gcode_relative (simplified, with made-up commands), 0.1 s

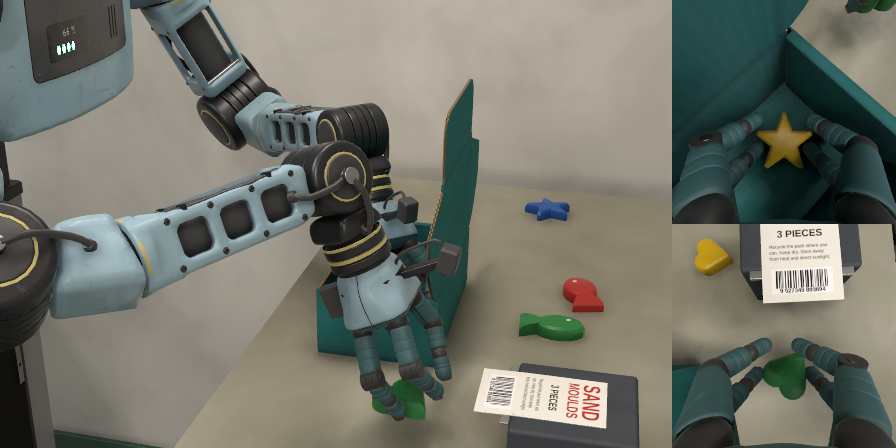R 523 -134 838, 43 -1 -91, -2 -100 0, 19, tips 19 -20 129, 19 15 128, -19 31 131, -19 -31 131. L 460 55 807, 35 -35 -87, -71 -71 0, 42, tips 19 29 131, 19 -30 131, -19 -31 131, -19 30 131. Base. Camera 681 -950 1346, -26 89 -38, 96 28 -1

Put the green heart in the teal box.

T1 G91 G1 X0.0 Y0.0 Z0.0 A0.0 B0.0 C0.0 S18.5
T2 G91 G1 X0.0 Y0.0 Z0.0 A0.0 B0.0 C0.0 S42.7
T2 M100 (middle) 0.0 1.9 0.0
